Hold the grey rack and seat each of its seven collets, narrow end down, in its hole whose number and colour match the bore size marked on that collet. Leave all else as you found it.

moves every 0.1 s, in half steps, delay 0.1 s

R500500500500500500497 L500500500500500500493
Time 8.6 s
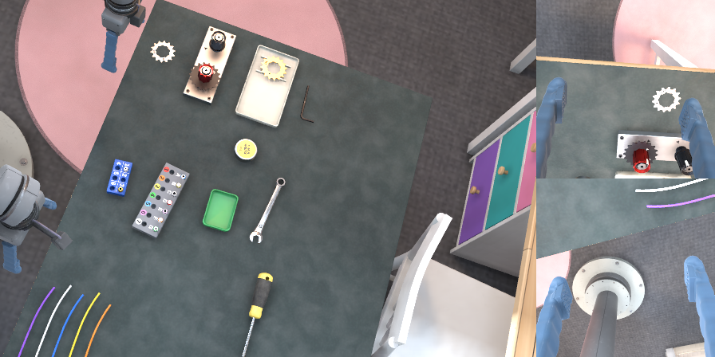C569 R448853336500600500462500407124e373794300 L485860450500600500538500592124e454808526

R510504503502494496500 L504502493500508500500
R525510508503486490491 L511504483500524500479
R548518516506472480500 L521506468500544500500
R569524523509460471494 L530508455500564500487
R581528526510450464500 L535510446500576500500
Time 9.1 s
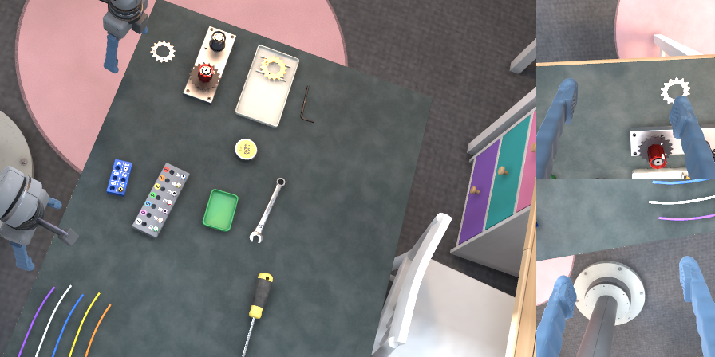C569 R454855338507600503472504404110e373797301 L487861446500600500553500585098e455809523

R586530529510446463495 L538510443500582500486e509532426
R585530528510446460500 L538512443501584498500e506534424
R585530528510446460494 L537512442499584497486e502532422
R583530527511446458500 L538512441499584497500e502526422
R582528529512446459495 L539510442498584499486e501522420
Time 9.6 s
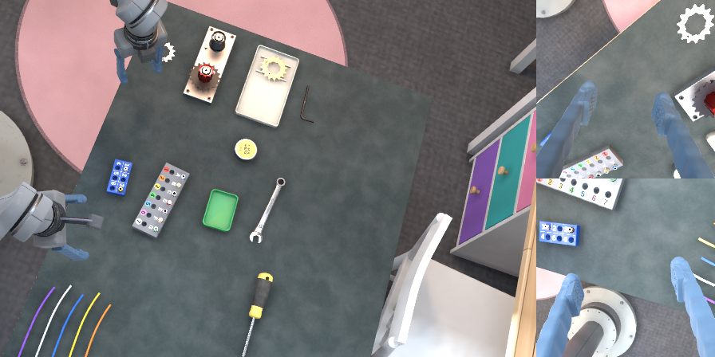C569 R472862344529594518515514402098e374811306 L495863433499600500593501537062e457815507

R582528529512448459500 L539512442501586498500e499518416
R582528529512448459494 L539512442499586497486
R582530529510448460500 L539512442499584497500
R582532529510446460494 L539512442499584497486
R582540529509450462500 L538514443499582497500
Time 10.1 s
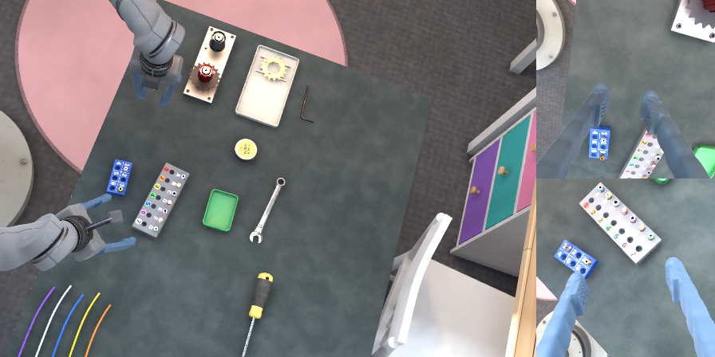C569 R490868351543580542557512419082e378821316 L504866420499600500596501473029e457818489

R576552528510454464500 L537516447499578497500
R564562524509462471500 L532522451499570497494
R543564518507474479500 L527530460499556497500
R521554511502488488500 L519534472499540497500
R509534505 L512524486
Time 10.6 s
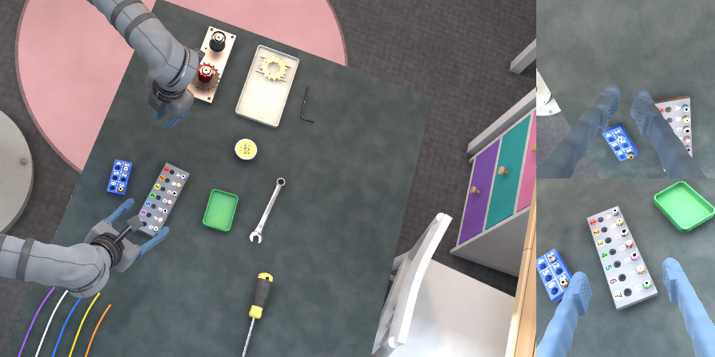C569 R504880356543567560580502441081e394823333 L511871410498600501569502427015e456816472

hold
L503502499499502497500
L502500501
R500500500500500500500
hold
hold
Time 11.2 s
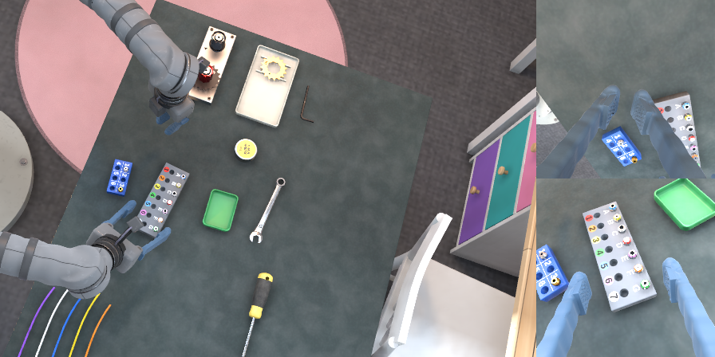C569 R504883356544567560580500441081e396823336 L512873408500600500564500423015e456816469

R500508500
R500520500
R500530500
R501536498
R501534498
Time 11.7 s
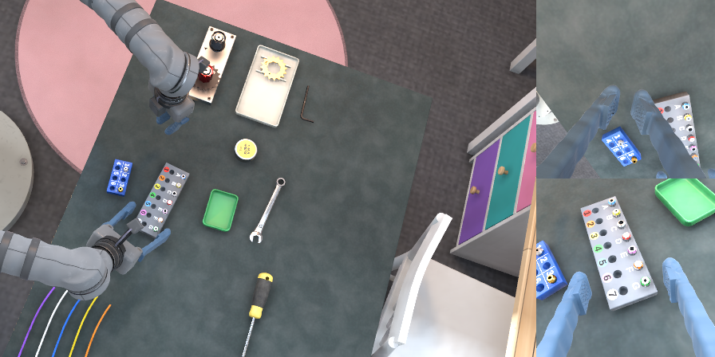C569 R504887356544567560581500441081e397823338 L512873408500600500564500423015e456816470

R500528500500500500489
R494518499
R487508500500496500484
R480502499497492501500
R478500500500488500495
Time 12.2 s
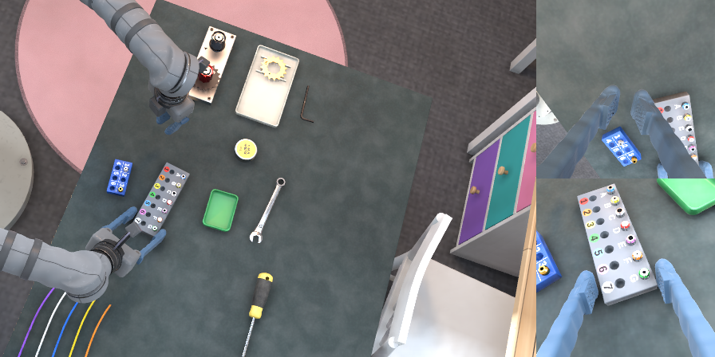C569 R503891356543567561581500442065e399822341 L512873408500600500564500423015e456816470

R478500500500488500500
R479500498500488500500
R487500500500490500500
hold
hold
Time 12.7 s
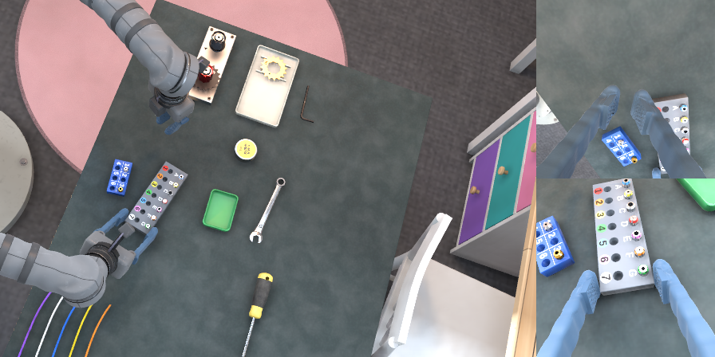C569 R499891355538567564586500449061e399822339 L512873408500600500564500423015e456816470

R498500499500500500493
hold
hold
hold
hold
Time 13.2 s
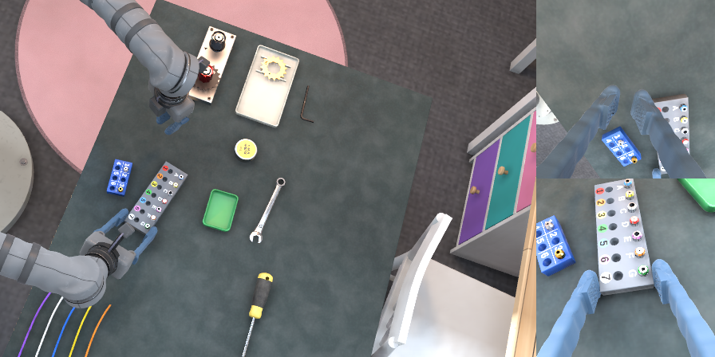C569 R499891356538567564586500449059e399822340 L512873408500600500564500423015e456816470

R500500500499500502494
hold
hold
R500500500500500500500
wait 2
R507500513500502500500 L499502497
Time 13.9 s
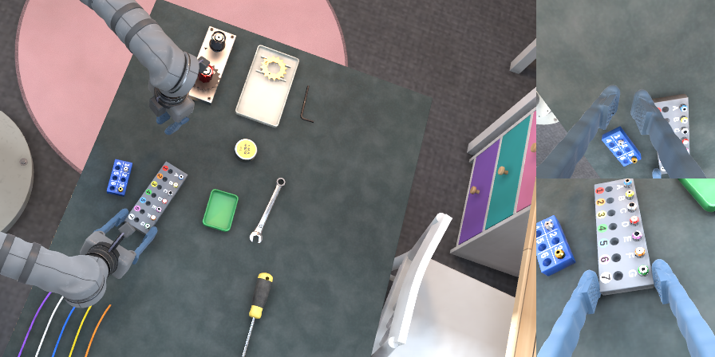C569 R499891356538567564586500449059e399822340 L512873408500600500564500423015e456816470

R514500525 L497506494
R525500547500504500500 L494510490
R532500560500506500500 L490512488
R538500574500508500500 L489514487
R542500580500508500500 L489514486500498500500
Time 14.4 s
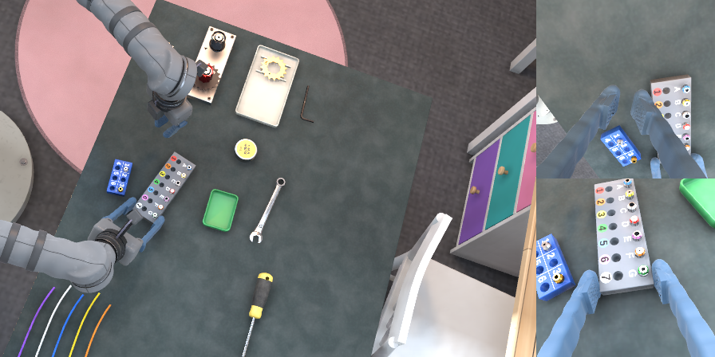C569 R504891364540567563585500447059e400822343 L511875407500600500564500423015e455816469

R542500589500510500500 L489516486
R536500591500512500500 L489516486
R525502594501516498500 L489516487
R515502593501516498500e474542507 L489514486
R493500591503516499500 L491514486
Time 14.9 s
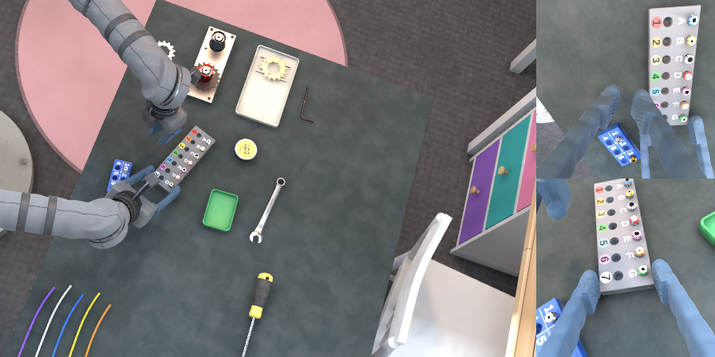C569 R512891383545568558579500439059e402825351 L508878404500600500565501424015e454818467

R468500583503514499500 L489514486
R446500564503510499500 L489514486
R434500545 L489514486
R438500524 L491514486498498499500
R450500514500498500540 L490516488
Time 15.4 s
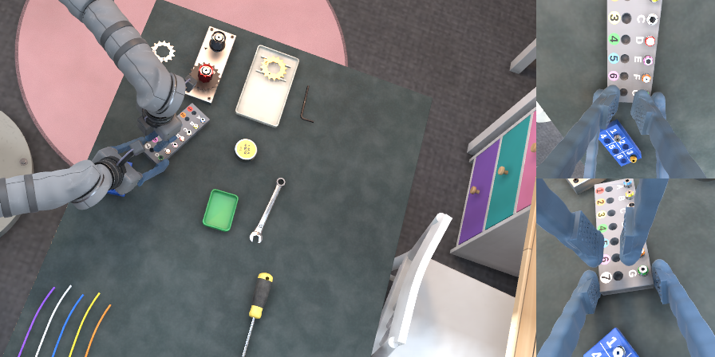C569 R502891399551567554573500432059e388838344 L506882400500600500565500424015e452819464

R472500506500498500540 L490516488
R487500502500498500540 L490516488
R496500500502500501540 L490516488
R500500500500500500540 L489516490
R500500500500500500525 L491516491
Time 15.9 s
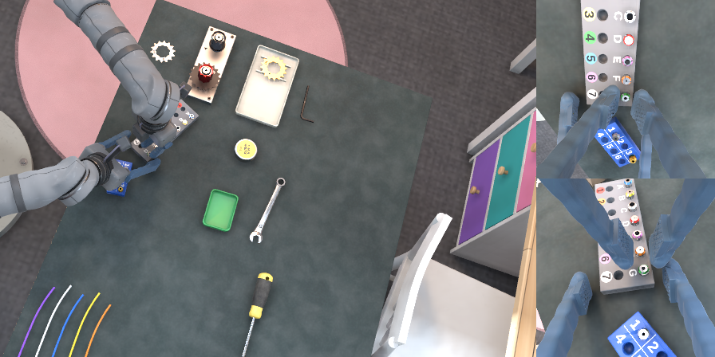C569 R498891399551567555573500432094e385840342 L504885398500600500565500424015e451820463

L495512493
L497506496
hold
hold
L500500500
hold
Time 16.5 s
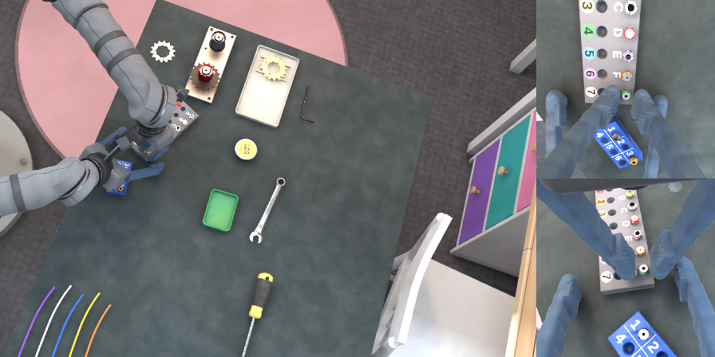C569 R498891399551567555574500432105e385840342 L503887397500600500565500424015e450821462

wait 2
L500512500500502500500
L500522500
L500526500
L500518500
L500512500
hold
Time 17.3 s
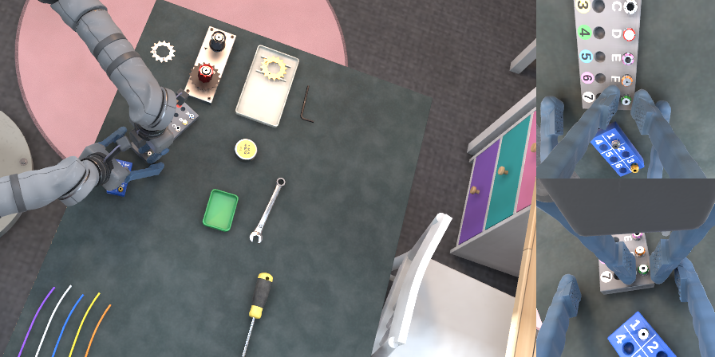C569 R498891399551567555574500432105e385840342 L503890397500600500565500424015e450822461

L501504498
hold
hold
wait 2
L500502500500500500495
hold
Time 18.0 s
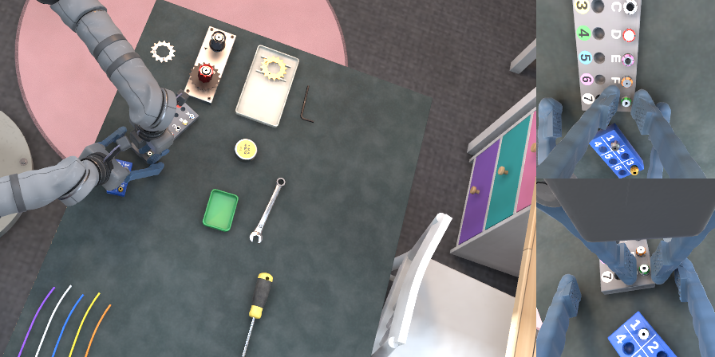C569 R498891399551567555574500432105e385840342 L503891397500600500565500424015e450822461

hold
hold
L498502499500500500497
hold
hold
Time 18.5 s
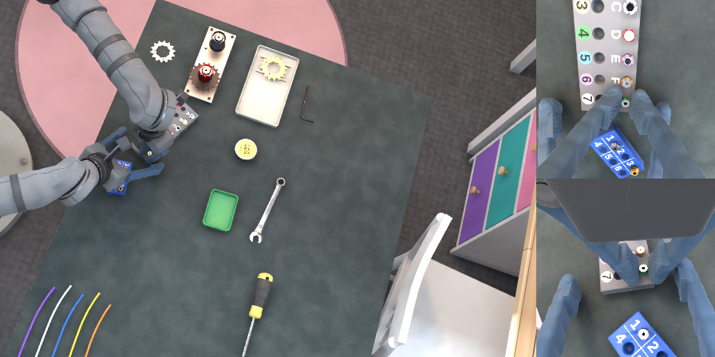C569 R498891399551567555574500432105e385840342 L503891397500600500565500424010e450822461

L500498500
L500496500
L500490500
L500484500
L500478500
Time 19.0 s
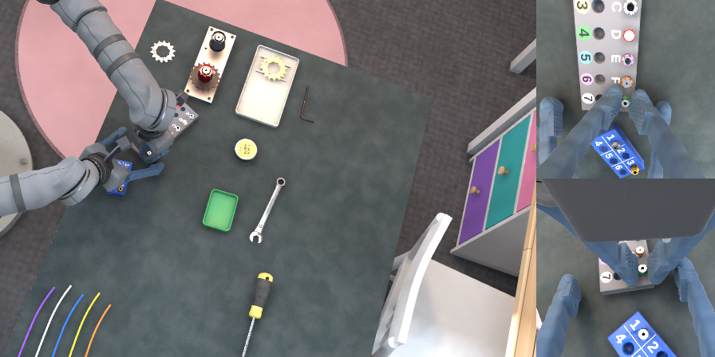C569 R498891399551567555574500432105e385840342 L503890397500600500565500424009e450822461

R500500500500500500470 L503474504
L508478520500500500504
L510486528500498500500
hold
R499500497
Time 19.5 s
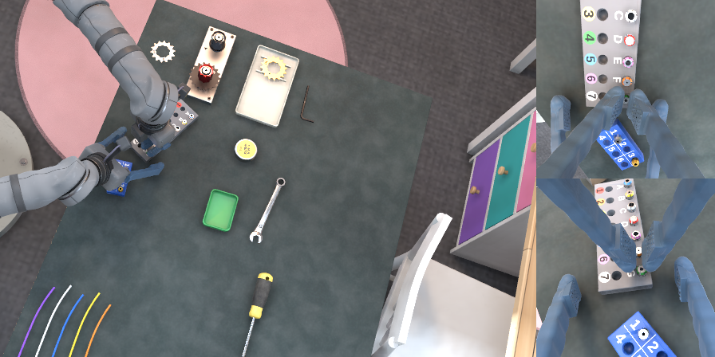C569 R498891399551567555574500432101e385840342 L504886399500600500565500424008e451821464

hold
hold
hold
R500500500500500500530 L496508487500502500507
L491516475
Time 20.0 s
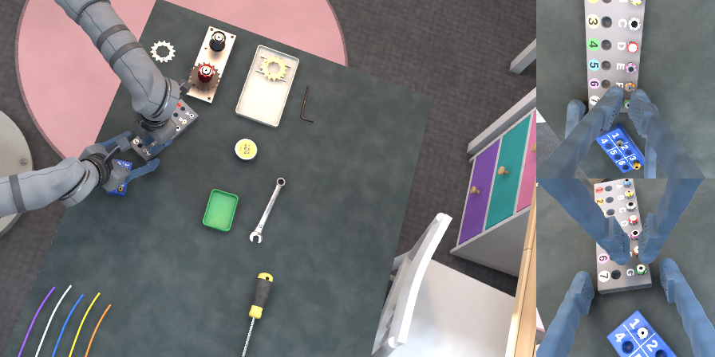C569 R498891399551567555574500432075e385840342 L504886400500600500565500424008e451822465

L491516475
hold
hold
hold
hold
L497502501500512500500
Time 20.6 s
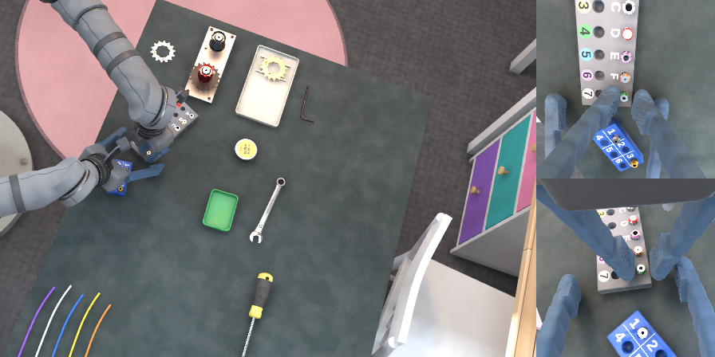C569 R498891399551567555574500432105e385840342 L503888397500600500565500424015e450821462

L494504499500520500500
L494508499500518500500
L496512500500510500500
L500514500
L500514500
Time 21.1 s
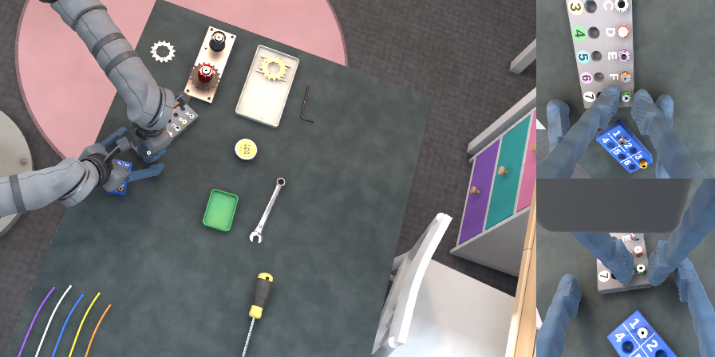C569 R498891399551567555574500432105e385840342 L502889397500600500557500418015e450822462

hold
L500506500
hold
L500504500500500500494
hold
hold
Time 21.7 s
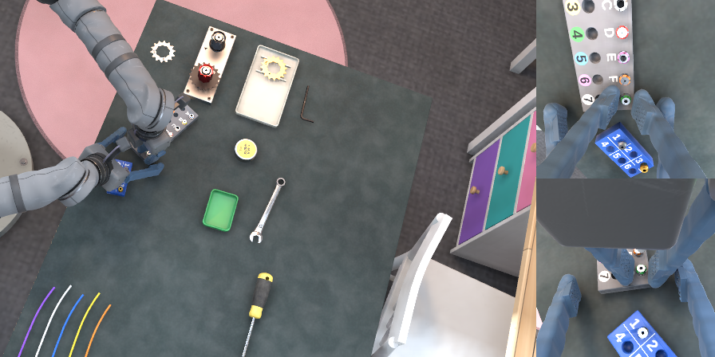C569 R498891399551567555574500432105e385840342 L502891397500600500557500418014e449822462

L500502500
hold
hold
L500498500
L500494500
L500490500
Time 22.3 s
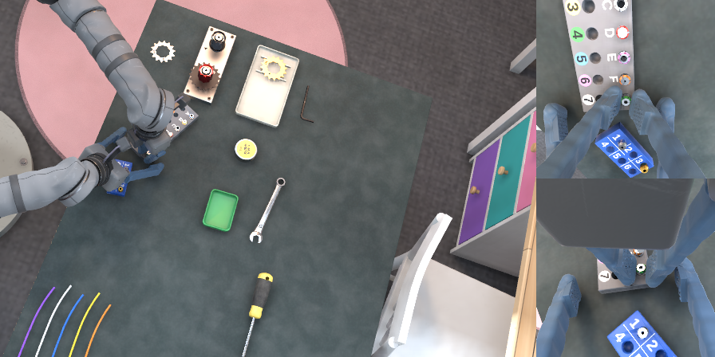C569 R498891399551567555574500432105e385840342 L502891397500600500557500418010e449822462

L500486500
L500480500
R500500500500500500470 L501474503
R499500502 L508476520500494500500
R496500503500502500460 L515486540500488500500
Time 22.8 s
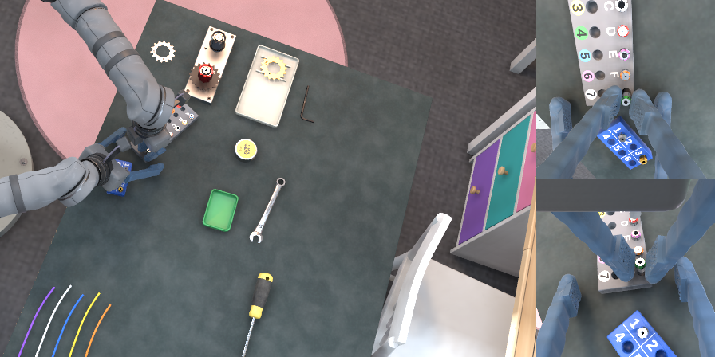C569 R498891399551567555574500432105e385840342 L502886397500600500557500418010e450822463

R496500503500502500460 L523494564500482500500
R497500501500500500460 L527498577500478500500
R499500502500500500467 L527500575499478502500
L522502561501482503500
L513504536
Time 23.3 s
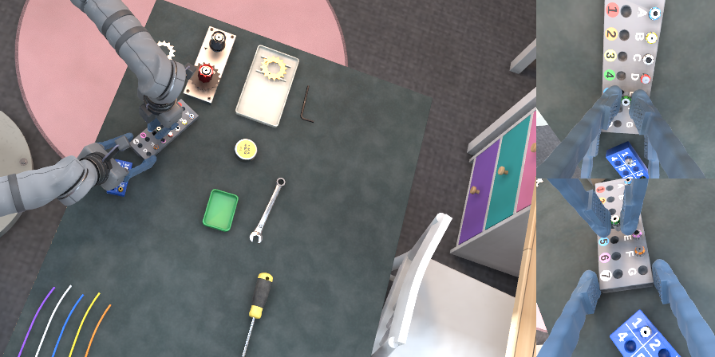C569 R497891399551567554573500432059e384840342 L507885411500600500568499427010e452824473

hold
hold
L500500500501500498500
hold
hold
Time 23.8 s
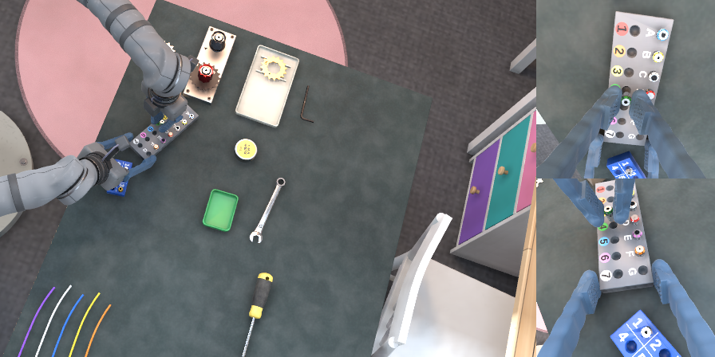C569 R497891400551567554573500432059e384840342 L508886414500600500570500429010e453824476

hold
L500508500
L500514500
L499518502
L500516500
L500516500
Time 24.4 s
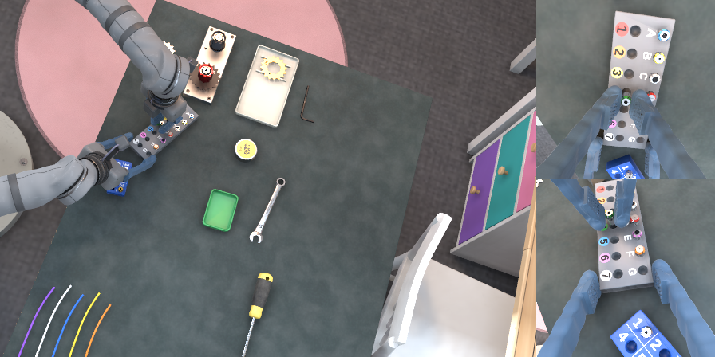C569 R497891400551567554573500432059e384840342 L508888414500600500570500429010e452825476

L501516498
hold
L500506500500500500505
hold
L500502500
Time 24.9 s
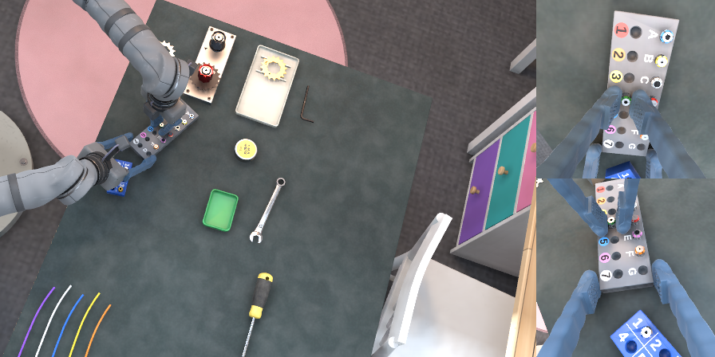C569 R497891400551567554573500432059e384840342 L508890414500600500570500429010e452825475

hold
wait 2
L502490501
L501480498
L505478482
L507484465
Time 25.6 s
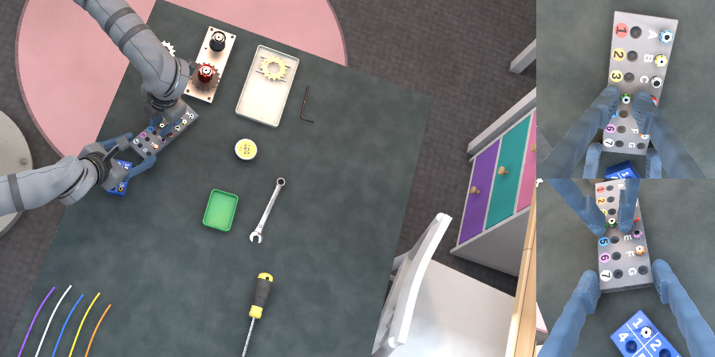C569 R497891400551567554573500432059e384840342 L509889414500600500570500429015e452825475

L509496453
L508502455
L505504469
hold
hold
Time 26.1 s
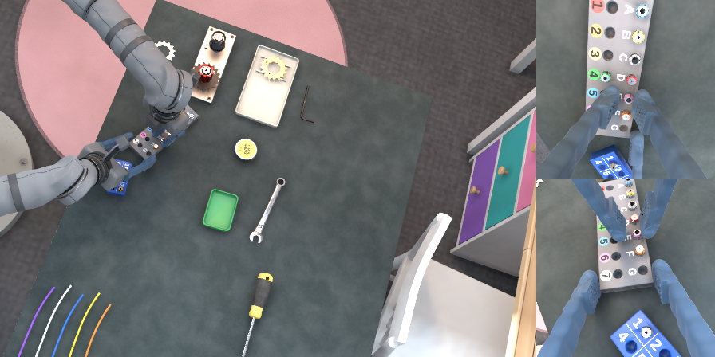C569 R497891400551567554573500432059e384840342 L510888406500600501570501429015e452820466

hold
L501508503500496500500
L503514504500492500500
L504516502
L502514501
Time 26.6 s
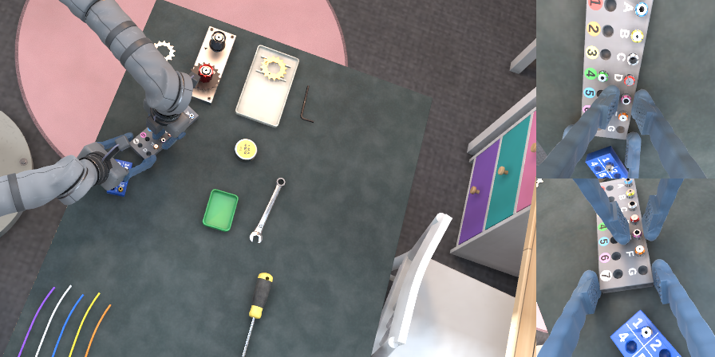C569 R497891400551567554573500432059e384840342 L510889406500600501572500431015e452820465

hold
L500506500
hold
L500502500500500500494
hold
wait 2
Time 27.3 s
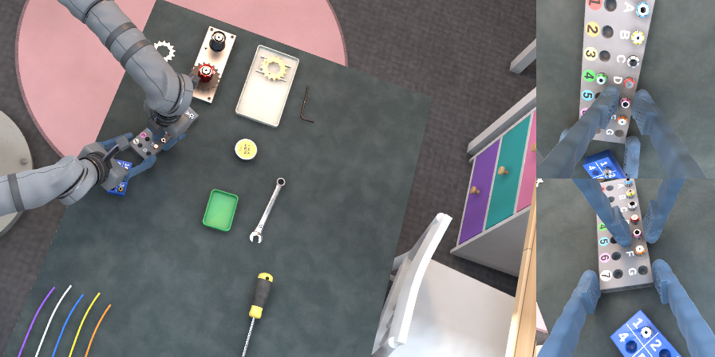C569 R497891400551567554573500432059e384840342 L510891406500600500572500431015e452820465

hold
hold
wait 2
L502498501
L502494501
L502490501
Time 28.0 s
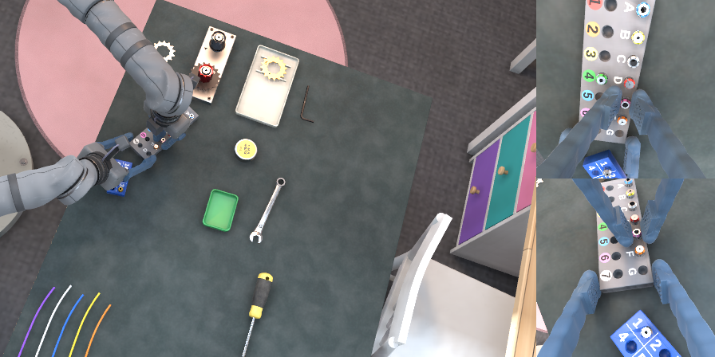C569 R497891400551567554573500432059e384840342 L510891406500600500572500431010e452820465

L500486500
L500480500
L496474500
L481476501
L463484501
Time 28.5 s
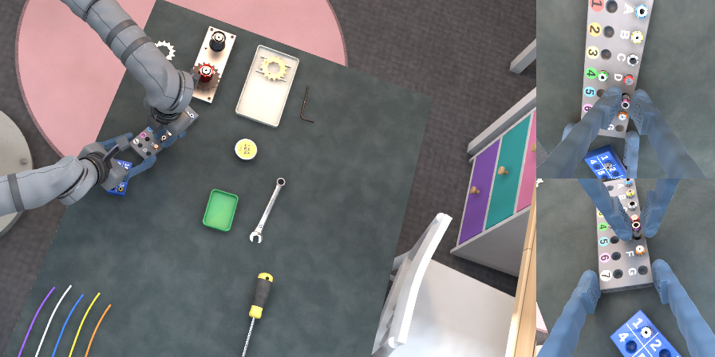C569 R497891400551567554573500432059e384840342 L510887406500600500572500431010e452820466

L452496502
L453500503
L467504503
hold
hold
